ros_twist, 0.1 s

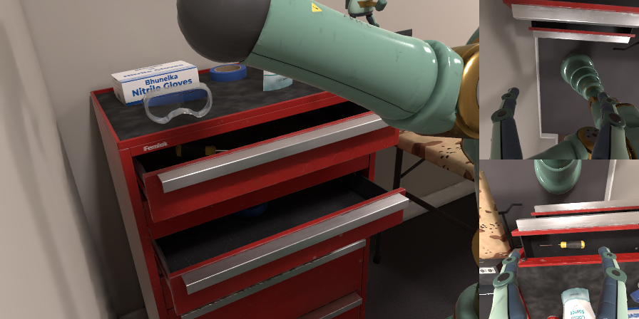R 413 -12 478, 0 0 -100, 0 100 0, 83, tips 0 -49 96, 0 49 97. L 269 280 563, 0 0 -100, 0 -100 0, 83, tips 0 50 96, 0 -49 97. Camera -247 557 651, 83 -35 -44, -43 -90 -9

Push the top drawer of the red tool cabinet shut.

right_twist: {linear: {x: -0.003, y: -0.002, z: 0.003}, angular: {x: 0.00, y: 0.00, z: 0.00}}
right_gripper: {position: 0.083}
right_thumb: {thumb_x: 0.000, thumb_y: 0.000, thumb_z: 0.000}
right_index: {index_x: 0.000, index_y: 0.000, index_z: 0.000}
left_twist: {linear: {x: -0.004, y: -0.002, z: 0.001}, angular: {x: 0.00, y: 0.00, z: 0.00}}
left_gripper: {position: 0.083}
left_thumb: {thumb_x: 0.000, thumb_y: 0.000, thumb_z: 0.000}
left_index: {index_x: 0.000, index_y: 0.000, index_z: 0.000}
